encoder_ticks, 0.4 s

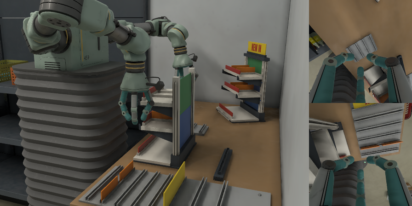R joints 112 44 -121 130 -110 81 9, 379 -199 954, 0 0 -100, -65 -76 0, 36, tips 0 -26 147, 23 13 146, -22 13 147. L joints 98 69 -102 131 -129 95 36, 404 319 959, 19 0 -98, 98 3 19, 36, tips 0 26 147, 23 -13 146, -23 -13 146. Torso joints 379. Base. Camera 784 -1091 1260, -34 90 -25, 93 36 0
3324,2545,666,3526,791,2964,2150,36,0,-26,147,23,13,146,-22,13,147,3165,2835,886,3538,578,3129,2458,36,0,26,147,23,-13,146,-23,-13,146,379,0,0,2048

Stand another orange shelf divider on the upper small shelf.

3242,2588,656,3529,705,2955,2383,35,0,-26,147,23,13,146,-22,13,147,3165,2834,886,3538,578,3129,2458,37,0,26,147,22,-13,146,-23,-13,146,379,0,0,2048
